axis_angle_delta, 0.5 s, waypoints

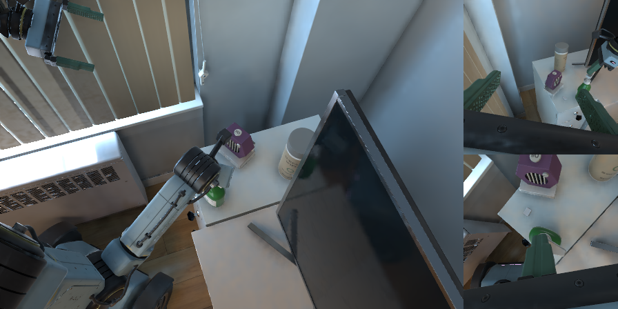R 398 -332 186, 40 5 -91, 14 -99 0, 0. L 473 -1 397, 41 -84 -34, -91 -34 -25, 110. Camera 83 -503 1029, 40 16 -90, 44 -90 4

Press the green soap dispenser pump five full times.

right position: 0.0 0.0 -3.2; rotation: 0.74 0.68 0.05 0.1
left position: 0.0 0.0 0.0
